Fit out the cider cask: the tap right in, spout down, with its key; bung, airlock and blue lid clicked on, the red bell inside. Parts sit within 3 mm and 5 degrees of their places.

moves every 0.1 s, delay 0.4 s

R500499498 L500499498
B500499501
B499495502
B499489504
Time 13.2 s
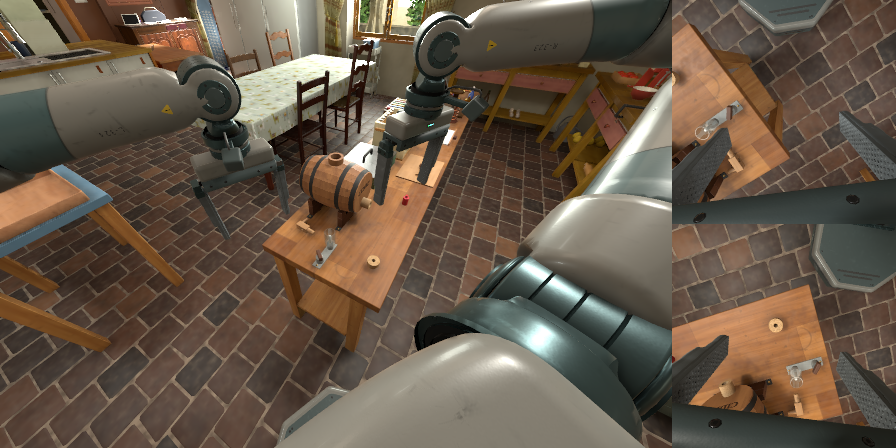C546 R537583356500600500416500445128e619507332 L455593340500600500416500445128e387532289

B499483506
B498478508
B497473510
L500499499 B497468512
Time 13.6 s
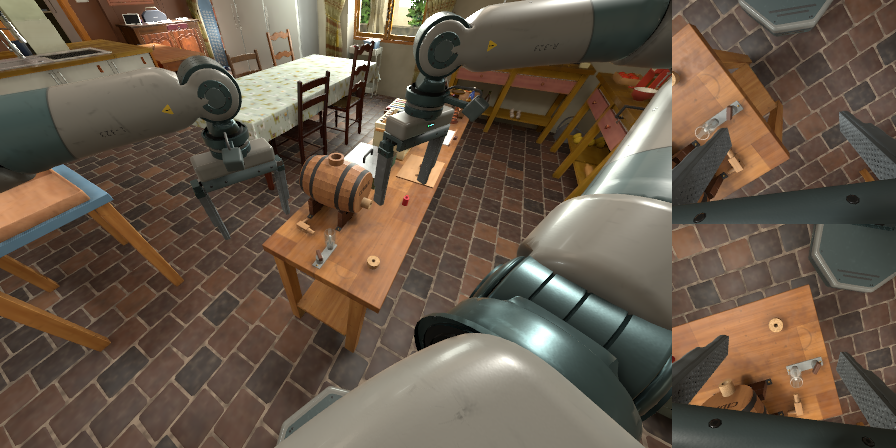C546 R538582356500600500416500445128e619507332 L455593340500600500416500445128e388532289

B497464514
B497460516
B496455518
B496451519
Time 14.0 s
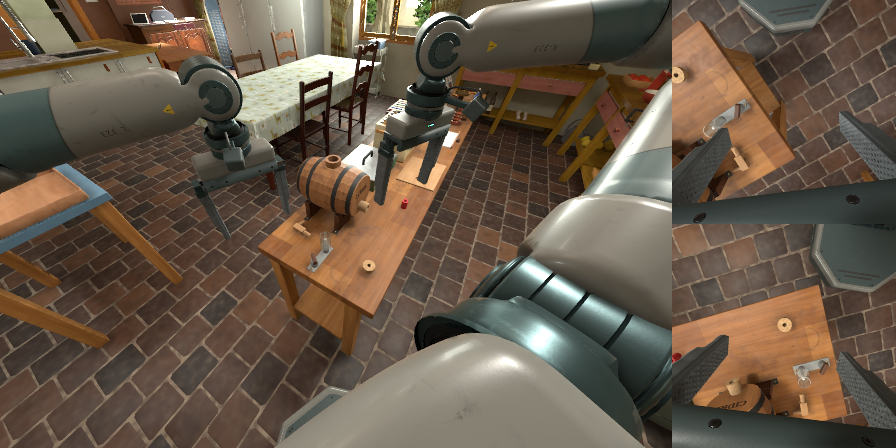C546 R538583356500600500416500445128e618508331 L455593340500600499416500445128e387532289

B496447520
B495444521
B495442523
B495440524
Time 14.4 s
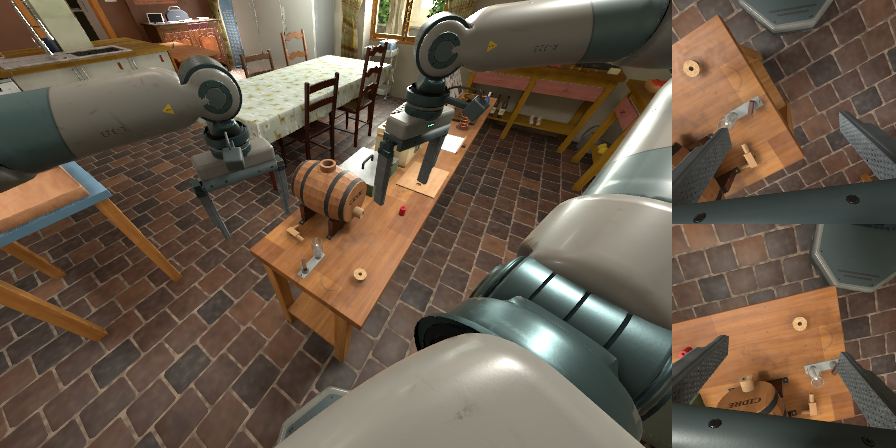C546 R538583356500600500416500445128e618507330 L455593340500600500416500445128e386532289

B495437524
R499499499 B495435525
B495434525
B495434525
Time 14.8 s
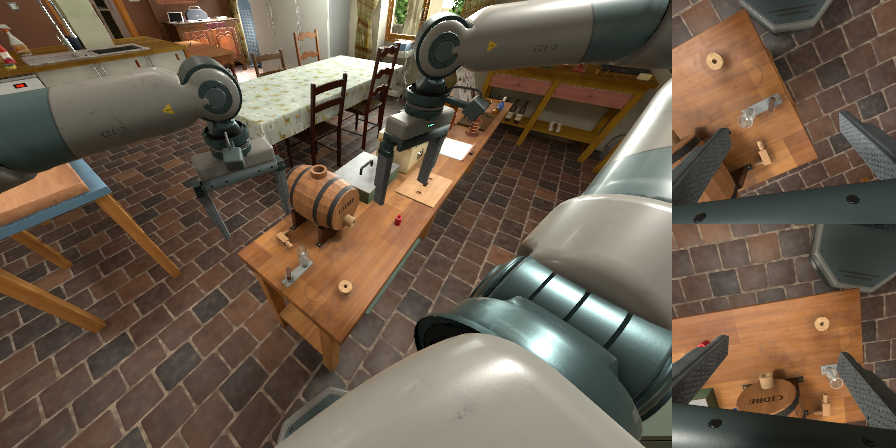C546 R537583356500600500416500445128e617507330 L455593340500600500416500445128e385532289

B495434526
B495434526
B495434525
B495435525
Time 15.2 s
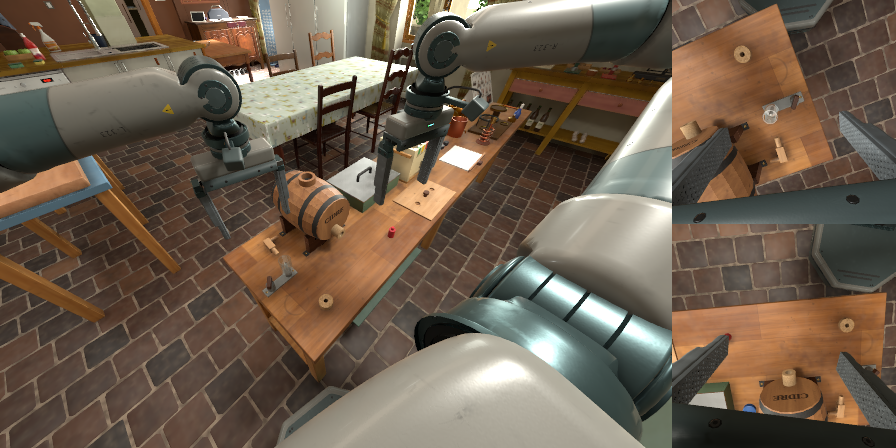C546 R537583356500600500416500445128e616507330 L455593340500600500416500445128e385532289

B495437525
B495439524
B495441522
B495444521
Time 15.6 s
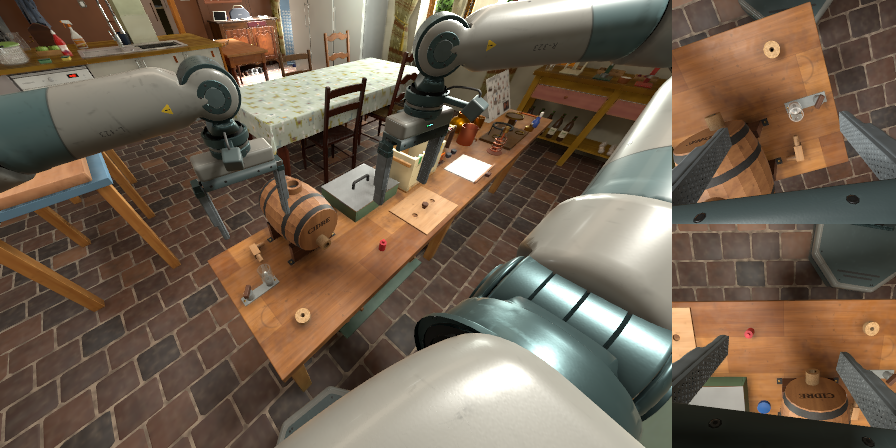C546 R537583356500600500416500445128e616507330 L455593340500600500416500445128e385532289

B496447521
B496450520
B496454518
B496459516
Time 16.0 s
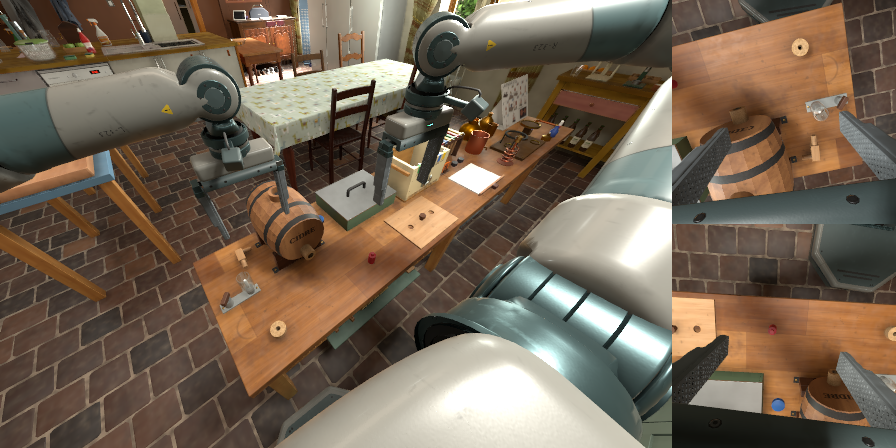C546 R537583356500600500416500445128e616507330 L455593340500600499416500445128e385532288

B497463514
B497467512
B498472511
B498478509
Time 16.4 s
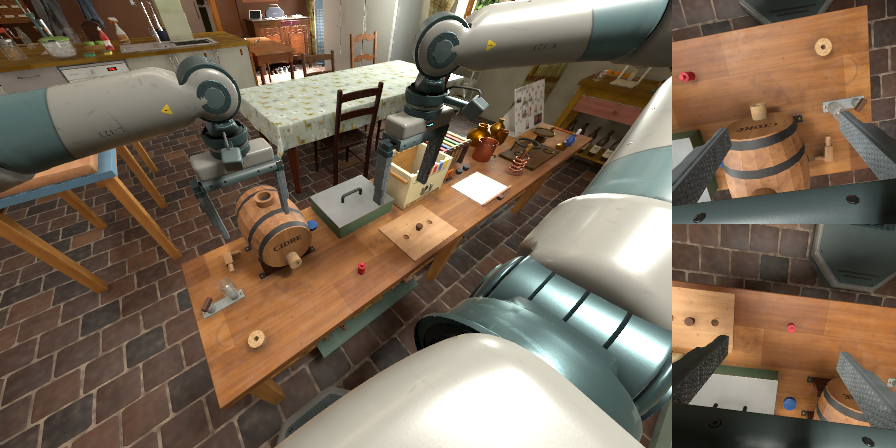C546 R537583356500600500416500445128e617507330 L455593340500600499416499445128e385532288

B498483506
B499488504
B500494503
hold
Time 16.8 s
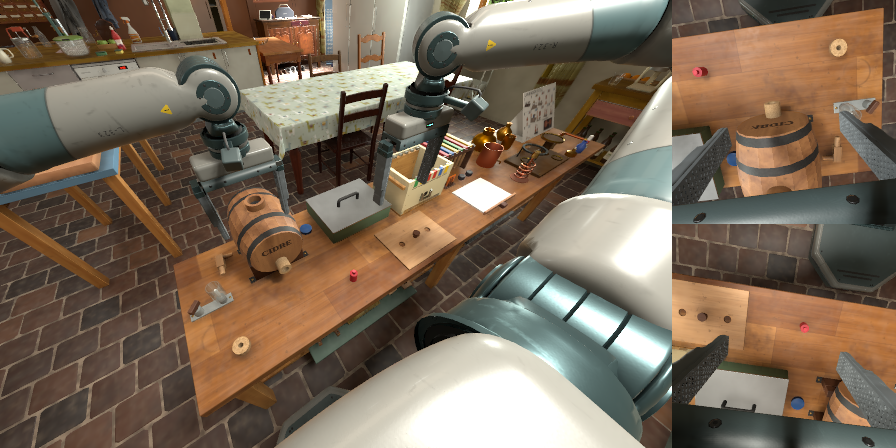C546 R537583355500600500416500445128e617507331 L455593340500600499416499445128e386532288

hold
hold
hold
hold
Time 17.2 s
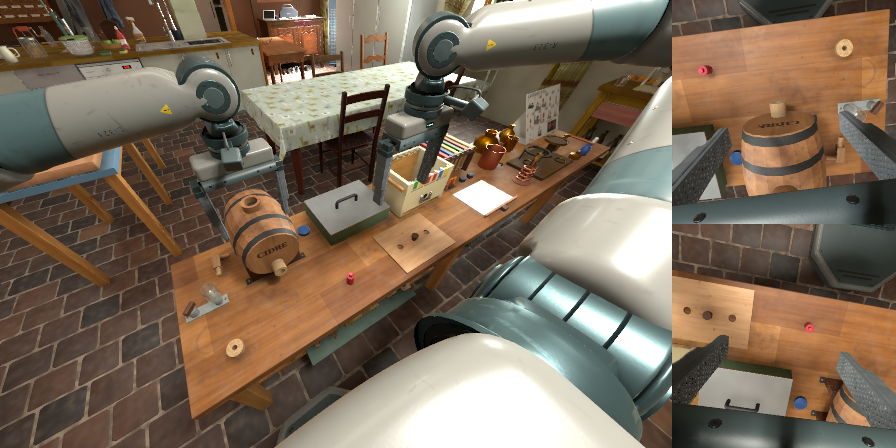C546 R537583355500600500416500445128e618507332 L454593340500600499416499445128e386532289

hold
hold
hold
L495502499500496500460
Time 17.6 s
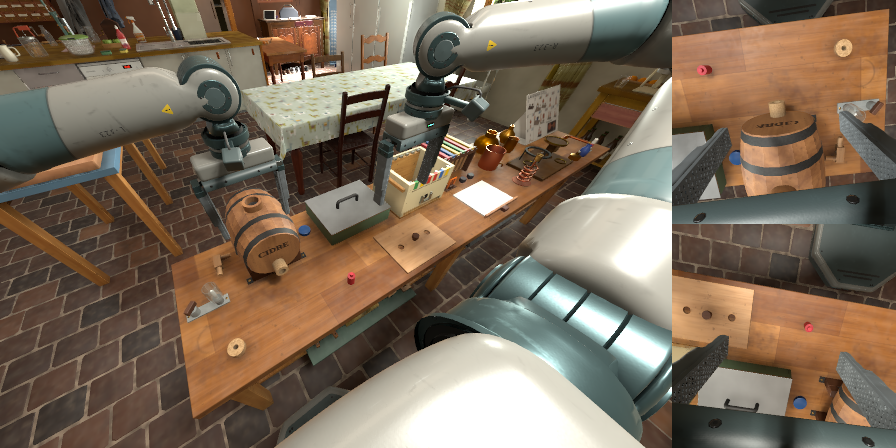C546 R537583356500600500416500445128e619507332 L455593340500600500416500445128e387532289

L491506501500492500460
L485511503500485500460
L480515505500481500460
L477518505500478500500
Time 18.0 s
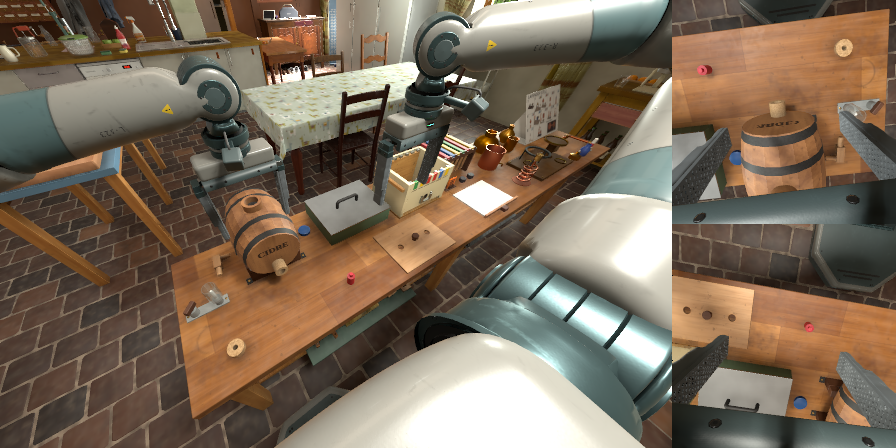C546 R537583356500600500416500445128e619507332 L455593340500600499417500445123e387532289

L475519505500477500500
L476519505501476500500
L476518505501476500500
L476519505500476500500
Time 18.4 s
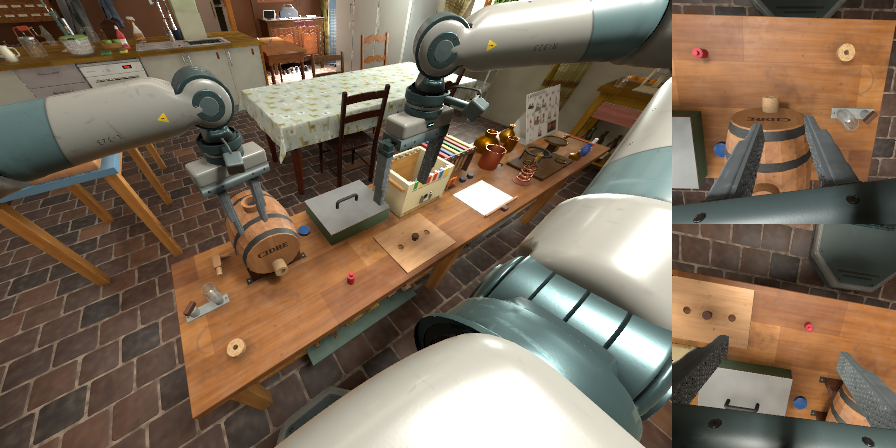C546 R537583356500600500416500445128e619507332 L450597342500600499427499431048e385534288

L477519505500476500500
L477519505500476500500
L477519505501476501500
L477519504501476501500
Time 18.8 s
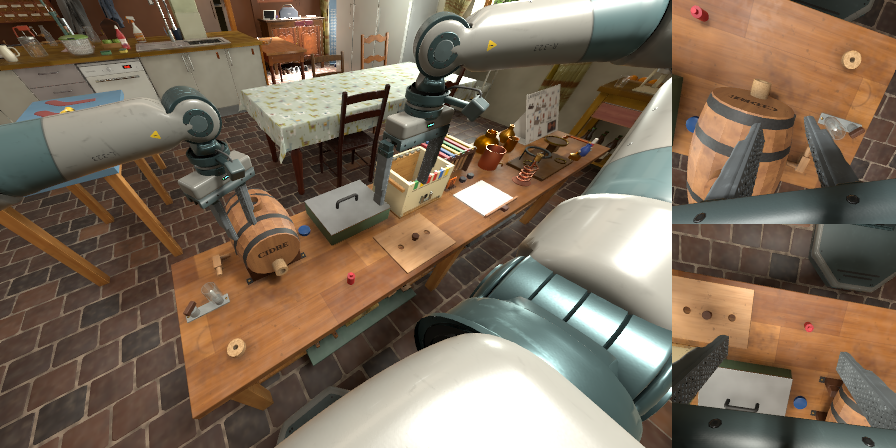C546 R537583356500600500416500445128e619507332 L442604344500600500450500414048e381538285

L478519504500476500500
L478519504500476500500
L479519504500476500500
L479519504501476500500
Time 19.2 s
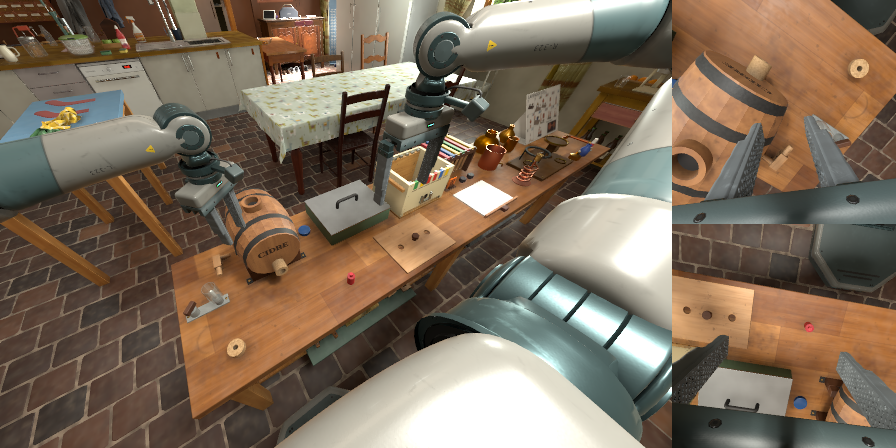C546 R537583356500600500416500445128e619507332 L434610346500600499477499403048e377542283

L480519504501476500500
L479519505501476500500
L479519505500476500500
L479520504500476500500
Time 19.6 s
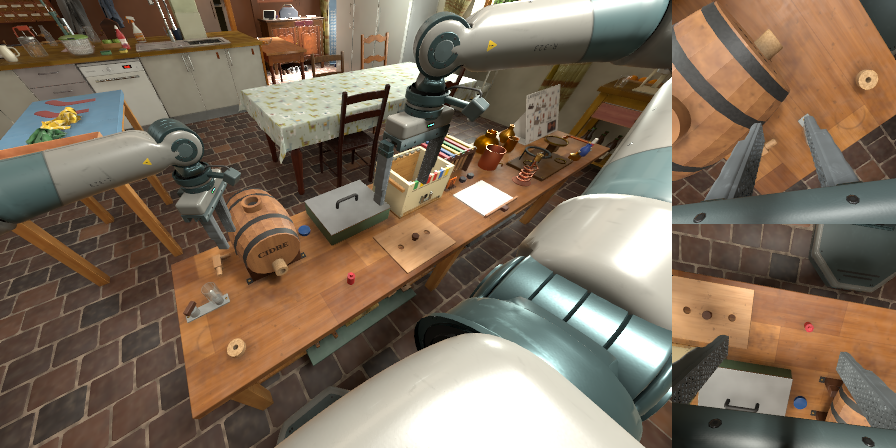C546 R537583356500600500416500445128e619507332 L426617348500600499505499400048e375546281

L480520504500476500500
L481520505500476501500
L481520505500476501500e499509498
L481520505501476501500
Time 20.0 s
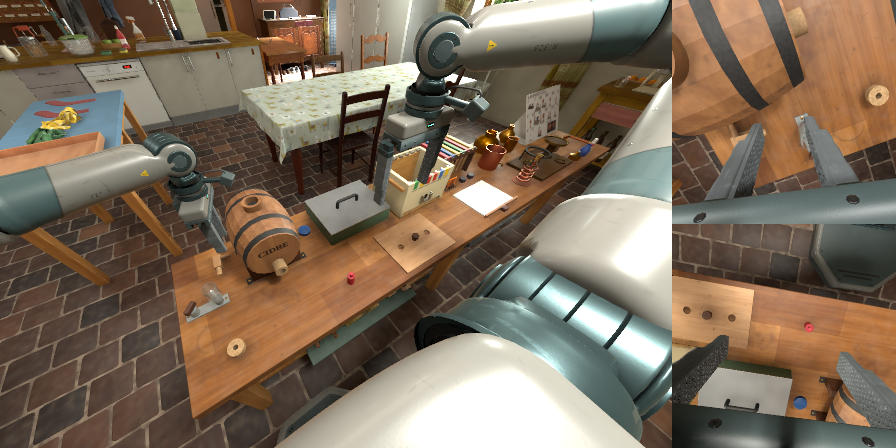C546 R537583356500600500416500445128e619507332 L419624350500600499534499406048e372550279

L480520505501476500500
L481520505501476500500
L481521505500476500500
L482521506500476500500
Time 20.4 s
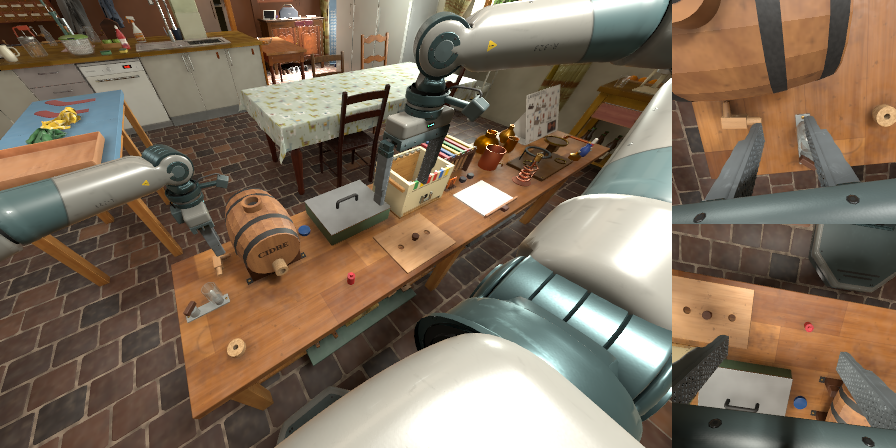C546 R537583356500600500416500445128e619507332 L413632352500600499559499419048e372554279

L482521506500476500500
L482521506501476500500
L483522506501476501500
L483522507501476501500
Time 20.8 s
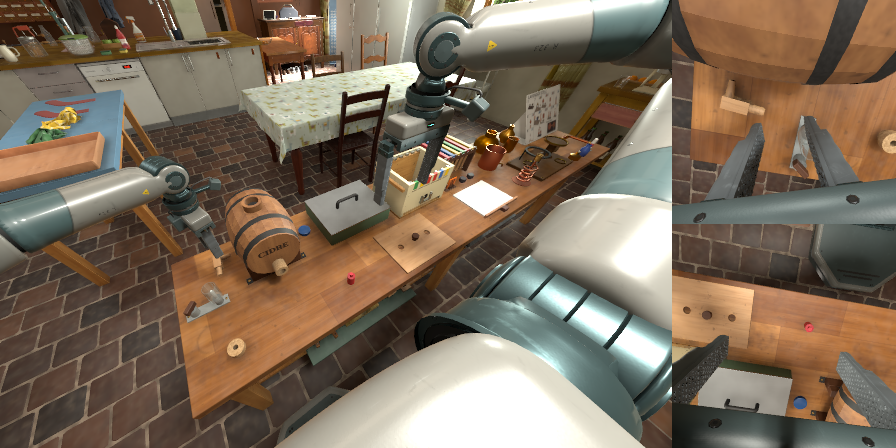C546 R537583356500600500416500445128e619507332 L406639355500600499580499440048e371558278

L484522507500476500500
L484522508500476500500
L485522509501476500500
L486524509501476501500
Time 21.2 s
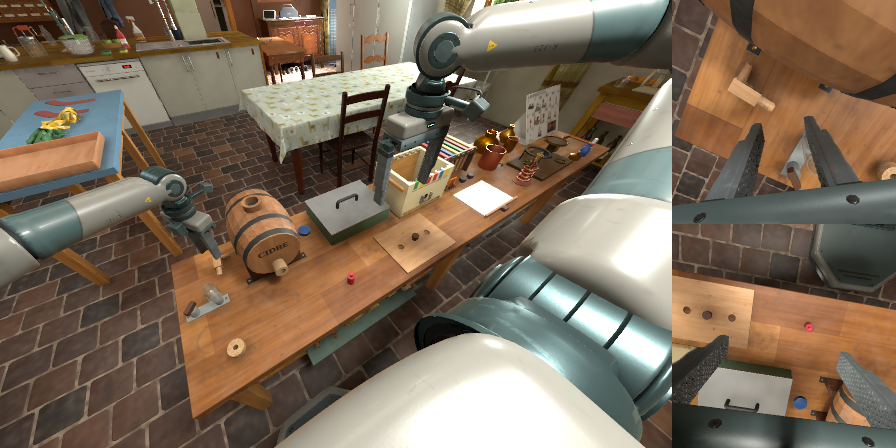C546 R537583356500600500416500445128e619507332 L400647357500600499594500465048e372563278

L486524509501476501500
L488524510500476500500
L489524511500476500500
L491524512501477500500
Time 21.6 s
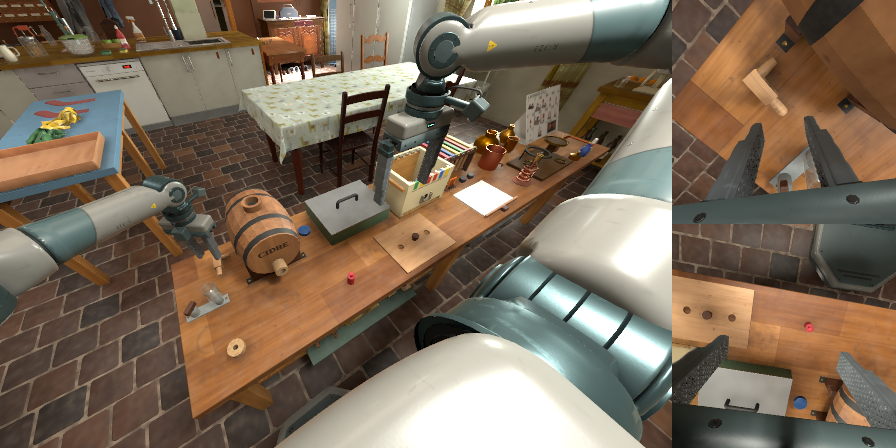C546 R537583356500600500416500445128e619507332 L395655360500600499600500493048e374568280

L493523512501478501500
L495518510501482501500
L497513508500486501500
L498507504
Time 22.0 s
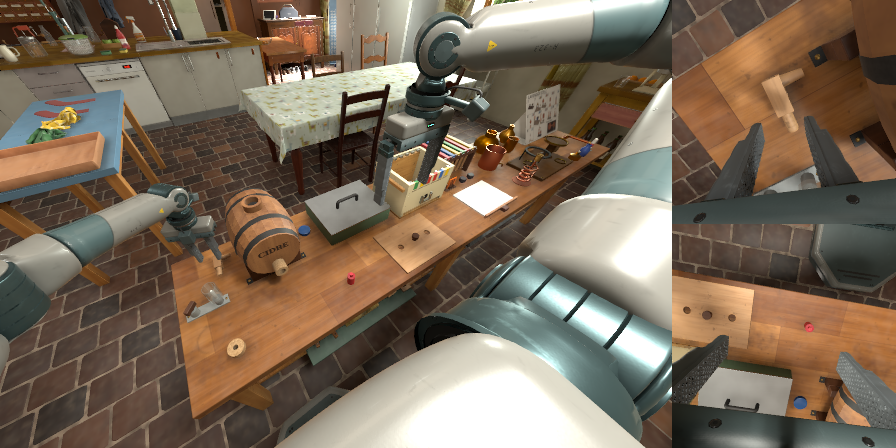C546 R537583356500600500416500445128e619507332 L391664365501600499598500522048e379573282

hold
hold
L500499498501500500500
hold
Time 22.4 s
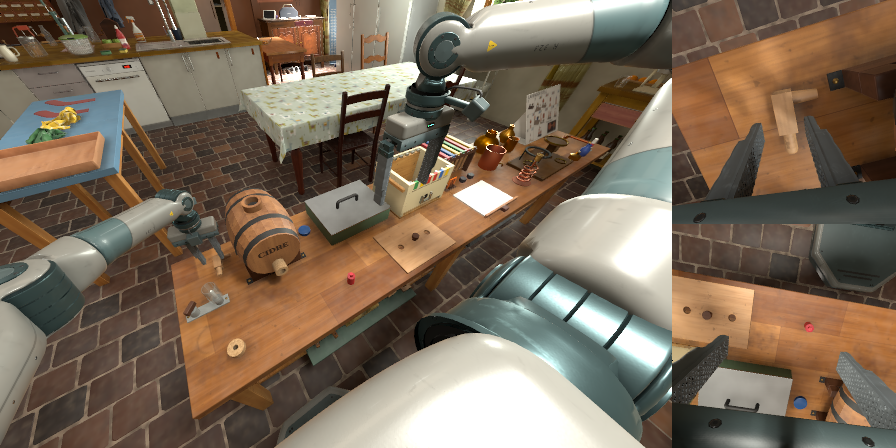C546 R537583356500600500416500445128e619507332 L389670368500600499591500542048e386578286

hold
hold
L501506499
L502513500500499500500
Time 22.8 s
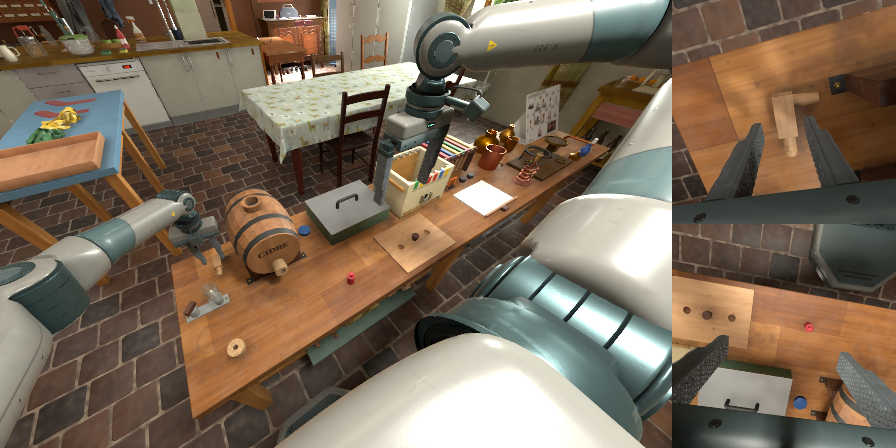C546 R537583356500600500416500445128e619507332 L389671369500600500590500543048e387579287

L503521499
L502523499
L500521499
L500518499
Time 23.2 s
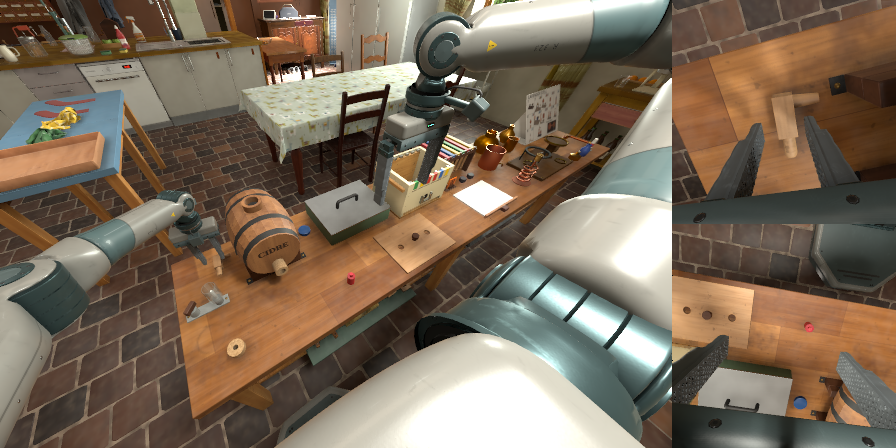C546 R537583356500600500416500445128e619507332 L389672369500600500590500543048e387579287

L500511498
hold
hold
L500499498501500500460
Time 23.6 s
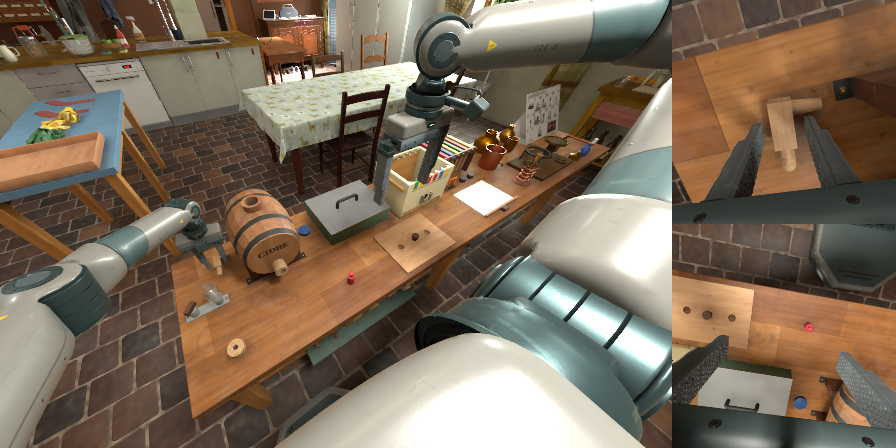C546 R537583356500600500416500445128e619507332 L390680369500600499590500544048e391584288

L500499498500500500460
L500499498500500500460
hold
hold
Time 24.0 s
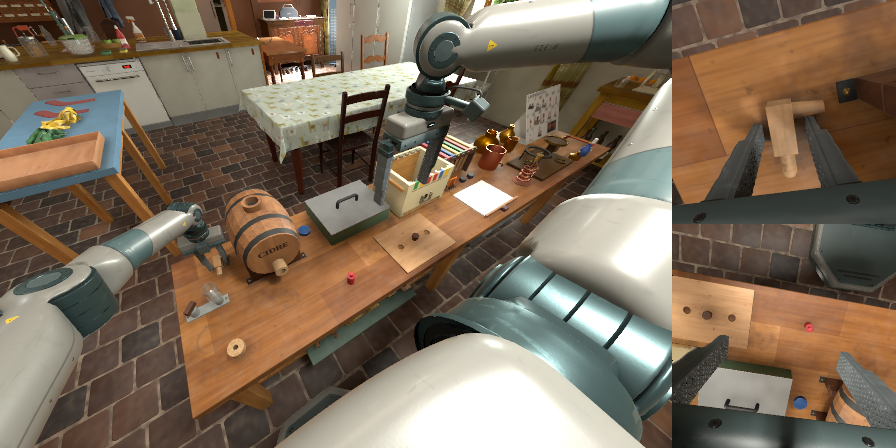C546 R537583356500600500416500445128e619507332 L390682369500600500590500544048e393586288

hold
hold
L500498498
L500498497
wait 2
L500498498
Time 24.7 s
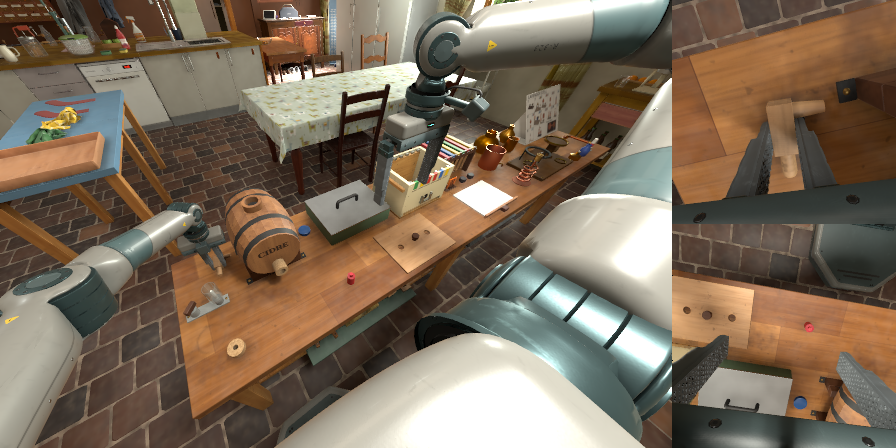C546 R537583356500600500416500445128e619507332 L390682369500600500590500544025e393586288

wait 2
L501490498501498498500
L502483498501497496500
L504476496501494491500
L508473493501491485500
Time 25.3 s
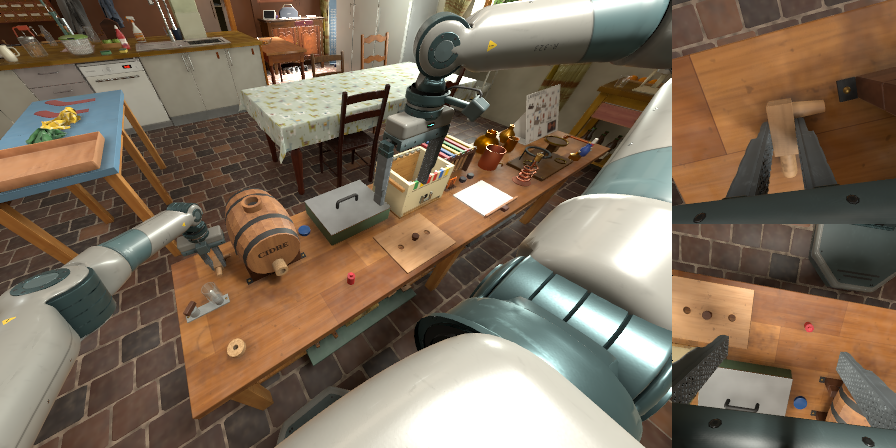C546 R537583356500600500416500445128e619507332 L390682369500600500590500544025e392585288

L510472489501489482500
L512472487501488480500
L514474485500487480500
L515475484498486480500
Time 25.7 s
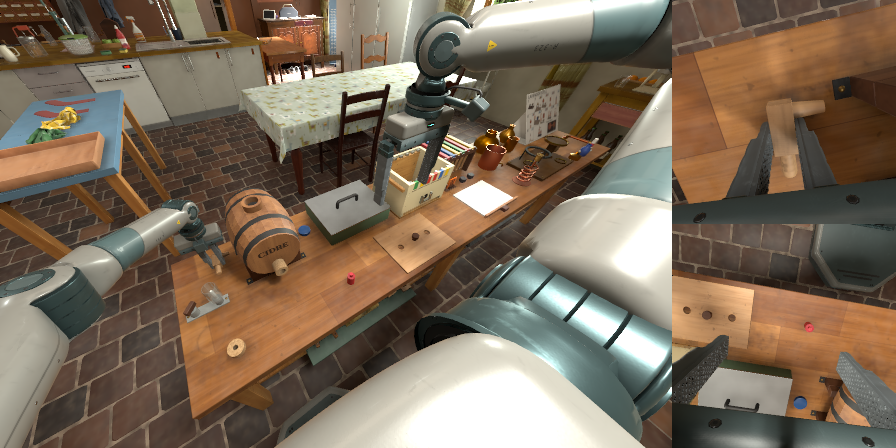C546 R537583356500600500416500445128e619507332 L390678368504600501588496547025e389583286

L516477483497486480500
L516478482496486480500
L517480481495486481500
L517481481494486481500
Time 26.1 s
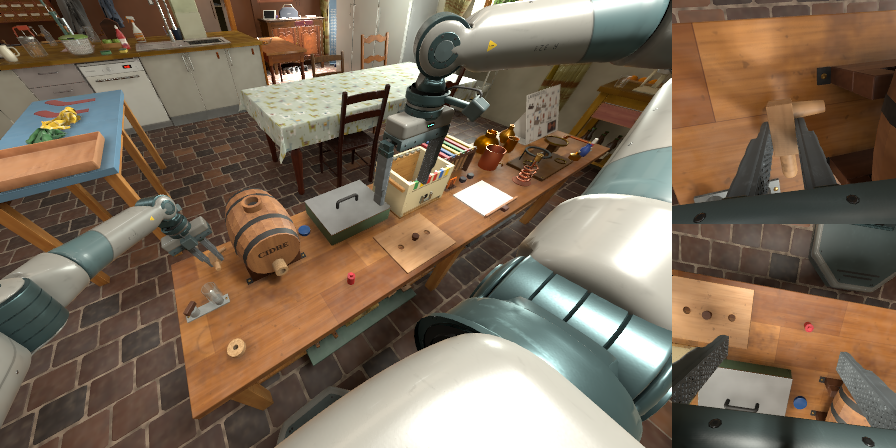C546 R537583356500600500416500445128e619507332 L394668365525597504578477559025e379582279

L518482481493487482500
L518483481493486482500
L518485481492486483500
L518486481491486483500
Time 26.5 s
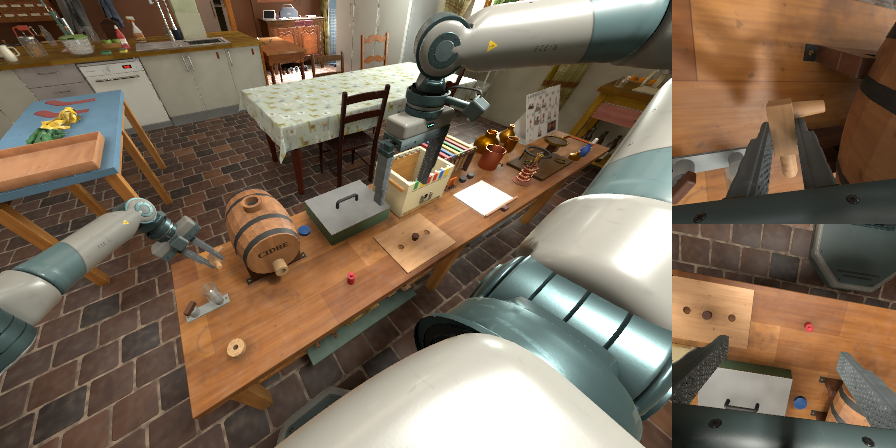C546 R537583356500600500416500445128e619508332 L400661359546589506560464572025e372584272

L518486481491487483500
L518488481490487483500
L518489481489487483500
L518490481488486484500
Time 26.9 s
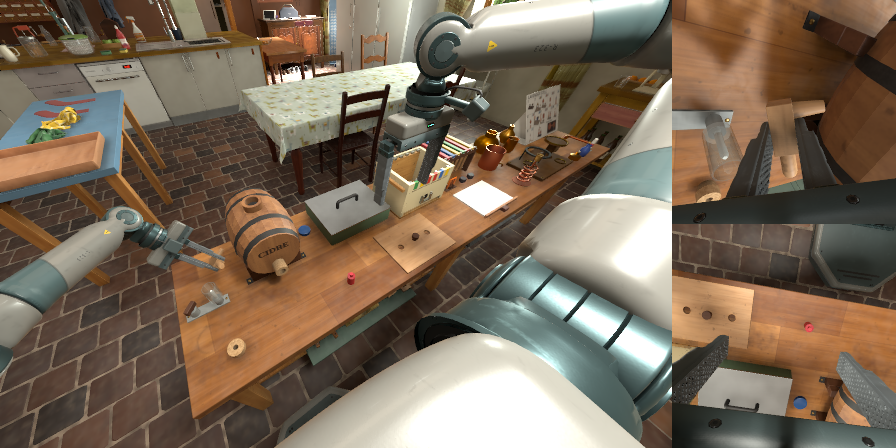C546 R537583356500600500416500445128e619508332 L406656353562578508539461583025e366588264

L519491482488486484500
L519491483488487485500
L519492483487487485500
L519493483486488485500
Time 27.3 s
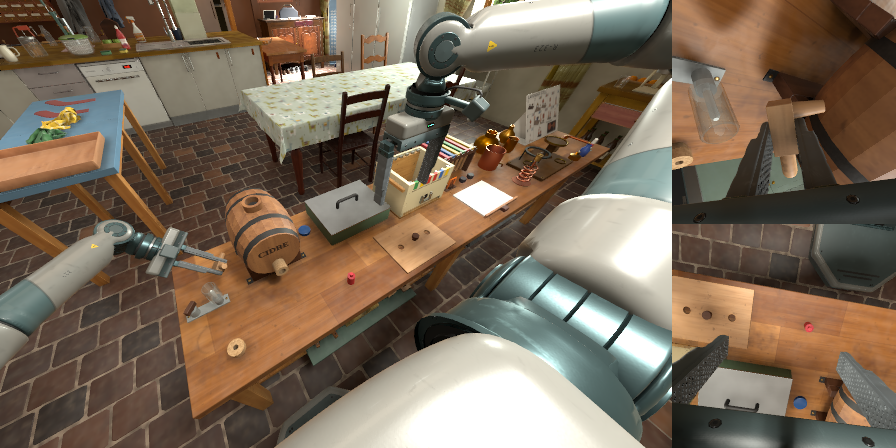C546 R538583356500600500416500445128e619508332 L412652347575566510517466592025e363592256

L519495483486488485500
L518495485487489487500
L513497489490492491500
hold
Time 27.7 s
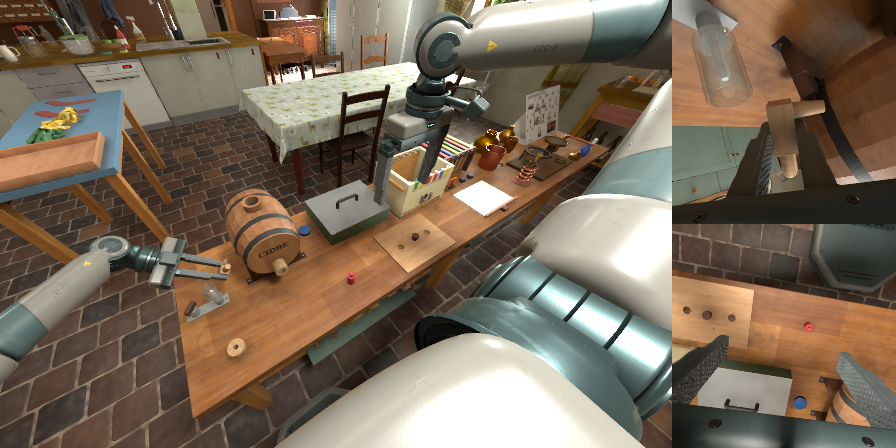C546 R538583356500600500416500445128e619508333 L419649342583553515496479598025e361597248

hold
hold
hold
L506498494495496495500
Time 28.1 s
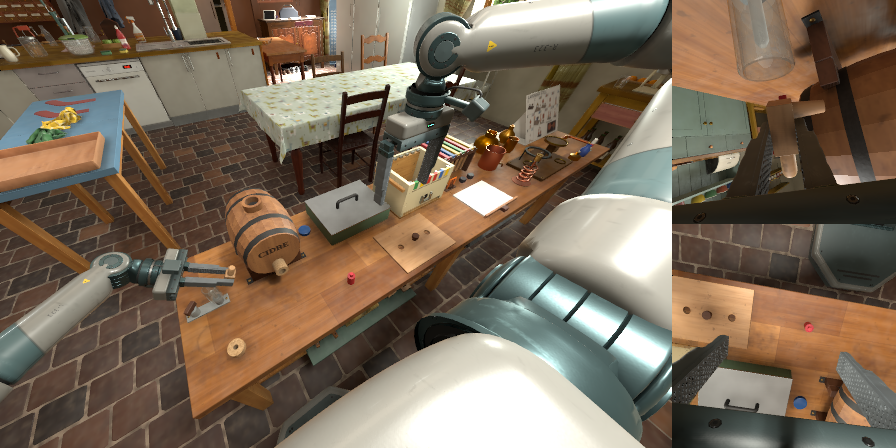C546 R538583356500600500416500445128e619508333 L424648338588544518483495598025e359601241

L513497490490492491500
L518498486486489488500
L519498486485488487500
L519499487484488487500
